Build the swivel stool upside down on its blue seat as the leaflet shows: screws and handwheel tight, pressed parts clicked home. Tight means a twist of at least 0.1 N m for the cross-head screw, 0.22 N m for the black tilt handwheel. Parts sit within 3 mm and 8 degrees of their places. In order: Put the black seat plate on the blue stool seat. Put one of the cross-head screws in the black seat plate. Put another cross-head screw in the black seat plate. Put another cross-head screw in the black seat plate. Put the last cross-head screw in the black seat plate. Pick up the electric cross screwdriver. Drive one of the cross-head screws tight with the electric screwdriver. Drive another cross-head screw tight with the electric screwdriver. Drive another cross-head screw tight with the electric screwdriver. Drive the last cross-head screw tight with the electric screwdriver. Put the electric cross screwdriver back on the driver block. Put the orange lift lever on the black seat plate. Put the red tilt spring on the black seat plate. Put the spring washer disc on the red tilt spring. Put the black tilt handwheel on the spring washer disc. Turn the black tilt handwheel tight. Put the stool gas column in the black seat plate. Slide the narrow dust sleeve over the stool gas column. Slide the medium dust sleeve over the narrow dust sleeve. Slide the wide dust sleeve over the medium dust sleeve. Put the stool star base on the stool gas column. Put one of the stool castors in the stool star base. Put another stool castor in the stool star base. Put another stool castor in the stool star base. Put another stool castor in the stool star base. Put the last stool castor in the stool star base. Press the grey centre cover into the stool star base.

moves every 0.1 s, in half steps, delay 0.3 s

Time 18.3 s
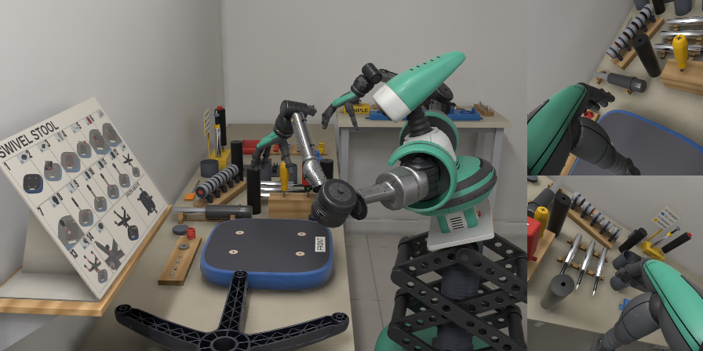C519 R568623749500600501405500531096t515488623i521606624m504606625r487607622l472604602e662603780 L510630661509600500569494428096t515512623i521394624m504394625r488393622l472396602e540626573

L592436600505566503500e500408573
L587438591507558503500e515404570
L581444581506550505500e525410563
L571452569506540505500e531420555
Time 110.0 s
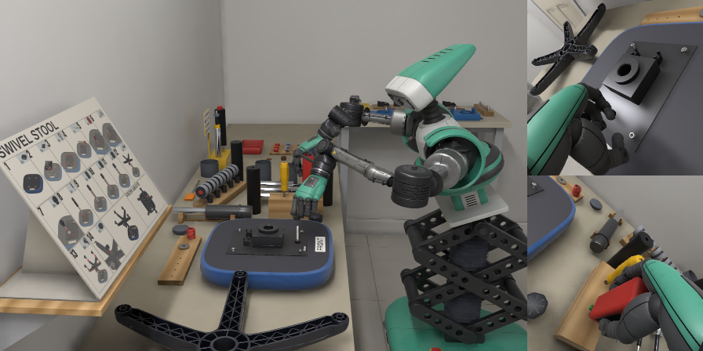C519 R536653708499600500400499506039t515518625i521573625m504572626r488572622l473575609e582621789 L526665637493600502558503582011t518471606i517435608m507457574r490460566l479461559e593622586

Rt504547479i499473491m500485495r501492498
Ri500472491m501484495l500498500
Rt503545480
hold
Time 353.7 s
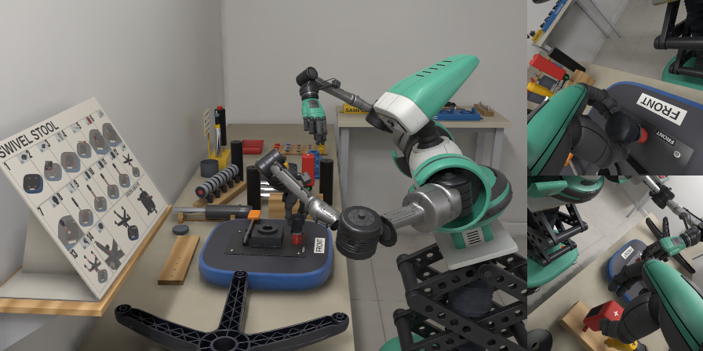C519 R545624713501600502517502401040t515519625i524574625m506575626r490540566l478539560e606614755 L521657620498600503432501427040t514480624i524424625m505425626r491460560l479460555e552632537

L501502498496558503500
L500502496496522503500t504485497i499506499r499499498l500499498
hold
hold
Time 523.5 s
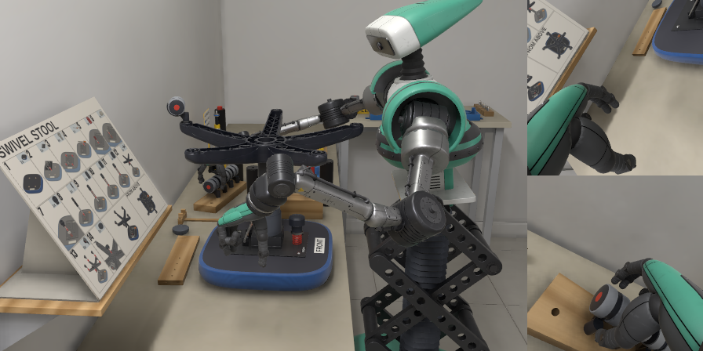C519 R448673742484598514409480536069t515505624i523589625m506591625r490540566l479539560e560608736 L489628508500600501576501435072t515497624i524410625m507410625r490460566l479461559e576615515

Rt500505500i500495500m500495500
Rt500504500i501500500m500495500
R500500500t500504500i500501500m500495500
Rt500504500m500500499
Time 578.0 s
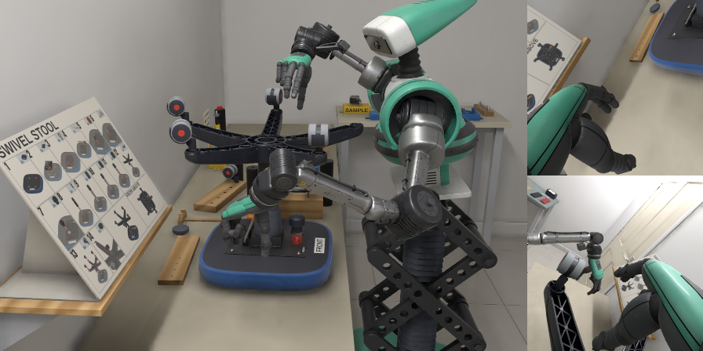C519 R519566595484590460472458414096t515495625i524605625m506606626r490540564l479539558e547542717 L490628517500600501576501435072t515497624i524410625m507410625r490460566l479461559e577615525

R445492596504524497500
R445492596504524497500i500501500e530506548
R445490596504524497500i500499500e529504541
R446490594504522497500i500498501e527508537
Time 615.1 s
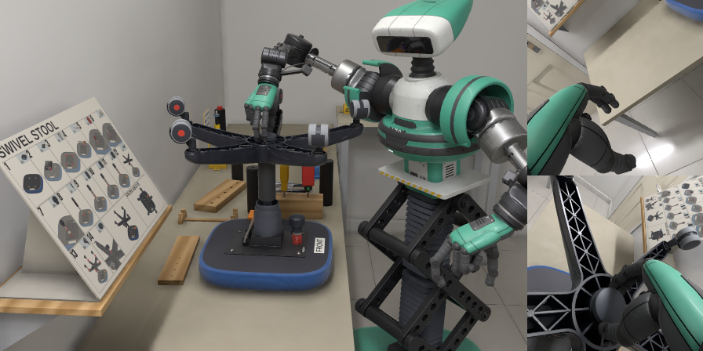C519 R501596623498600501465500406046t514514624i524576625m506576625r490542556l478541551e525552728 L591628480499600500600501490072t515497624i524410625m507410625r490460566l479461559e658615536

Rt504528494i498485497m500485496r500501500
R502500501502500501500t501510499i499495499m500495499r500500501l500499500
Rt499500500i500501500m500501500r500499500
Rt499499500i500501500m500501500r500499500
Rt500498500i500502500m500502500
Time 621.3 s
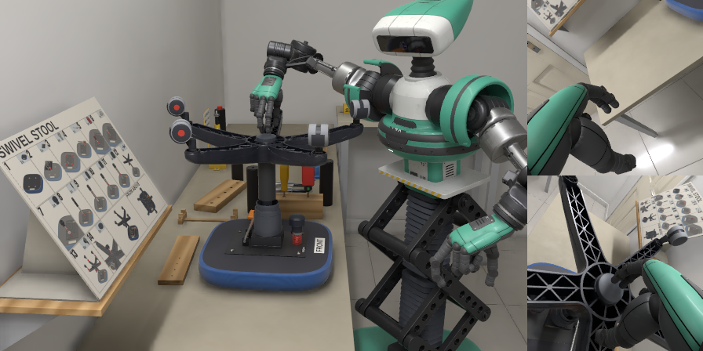C519 R504591632496600497465496406072t515504625i524591626m506592625r490541566l478539559e530557738 L591628480499600500600501490072t515497624i524410625m507410625r490460566l479461559e658615536

R527448546486490498500
R540488570478486496500
R545518586472482493500
R550522586469478492500
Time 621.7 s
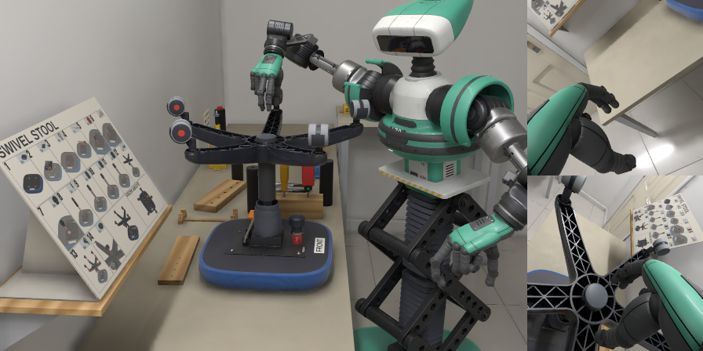C519 R505575634497600495467494406072t515503625i524590626m506590625r490541566l478539559e531553738 L591629480499600500600501490072t515497624i524410625m507410625r490460566l479461559e658615536

R552510576477482493500
R556488560493492497500
R560464546509504500500
R560440531523514502500
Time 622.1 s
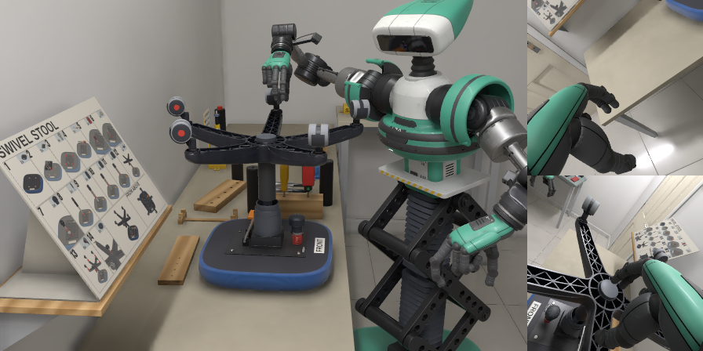C519 R515575650502597475478476405072t515503625i524590626m506590625r490541566l478539559e542574754 L591628480499600500600501490072t515497624i524410625m507410625r490460566l479461559e658615536

R559426520529518505500
R555424511529520505500
R546434506523516502500e467424467
R533452505517512502500e474444470
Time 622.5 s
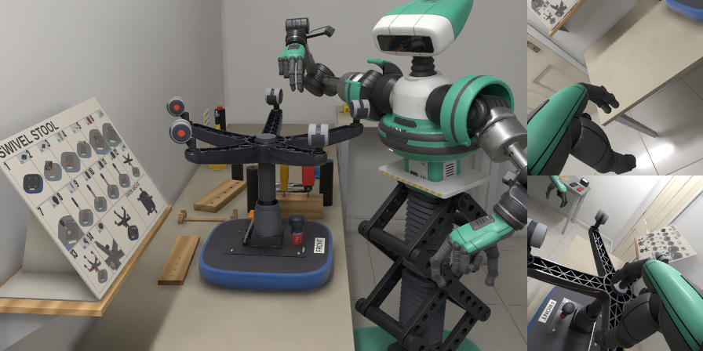C519 R527569660502598478477479405072t515503625i524590626m506590625r490541566l478539559e547579757 L591628480499600500600501490072t515497624i524410625m507410625r490460566l479461559e658615536

R520472505511506501500e485466480
R508486502e495482491
R502496501e497496496
R500500500500500500500
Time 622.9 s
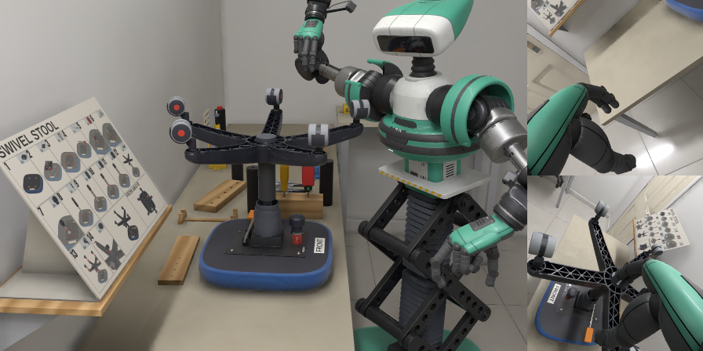C519 R536555663497600495466494406072t515503625i524590626m506590625r490541566l478539559e540565751 L591629480499600500600501490072t515497624i524410625m507410625r490460566l479461559e658615536

hold
R500500500
hold
hold
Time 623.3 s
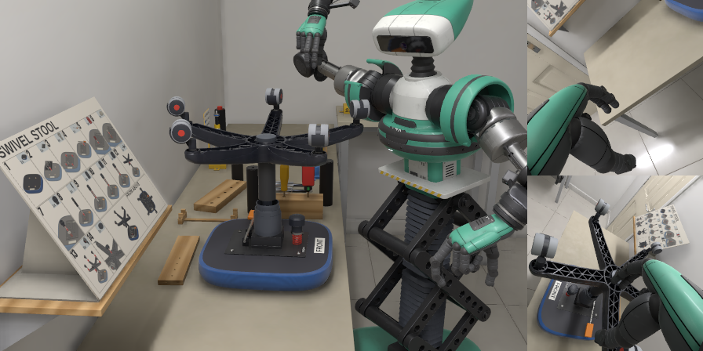C519 R537554664496600497465496406072t515503625i524590626m506590625r490541566l478539559e540562750 L591628480499600500600501490072t515497624i524410625m507410625r490460566l479461559e658615536

hold
hold
hold
hold
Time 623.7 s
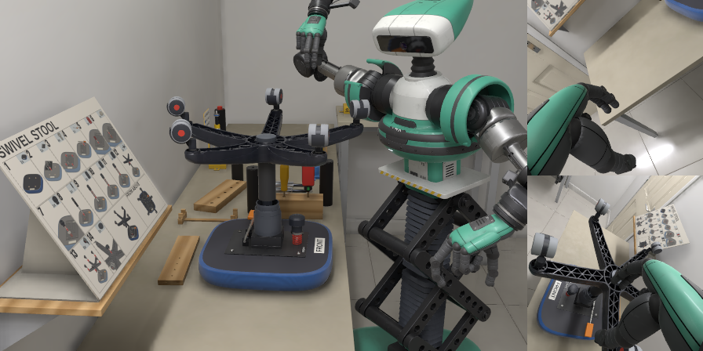C519 R537554664496600497465496406072t515503625i524590626m506590625r490541566l478539559e540562750 L591628480499600500600501490072t515497624i524410625m507410625r490460566l479461559e658615536

hold
hold
hold
hold
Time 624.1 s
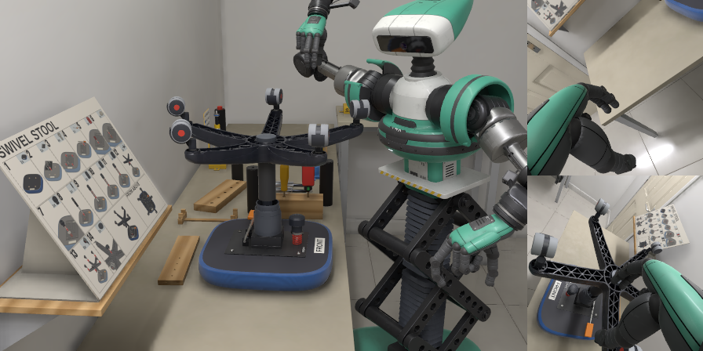C519 R537554664496600497465496406072t515503625i524590626m506590625r490541566l478539559e540562750 L591628480499600500600501490072t515497624i524410625m507410625r490460566l479461559e658615536

done
